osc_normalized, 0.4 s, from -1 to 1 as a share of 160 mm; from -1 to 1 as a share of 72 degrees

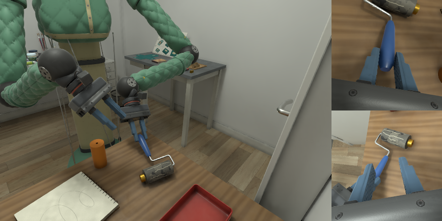R 781 7 187, 40 57 -72, 58 -76 -28, 38. L 723 98 57, 74 -3 -68, 2 -100 6, 24. Base. Camera 1246 -83 472, -77 42 -48, 46 89 3

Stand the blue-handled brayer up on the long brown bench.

[0.155, 0.203, -0.031, 0.062, 0.317, -0.340, 0.30, 0.084, 0.190, 0.223, -0.168, -0.097, -0.055, 0.67, 0.000, 0.000, 0.000]
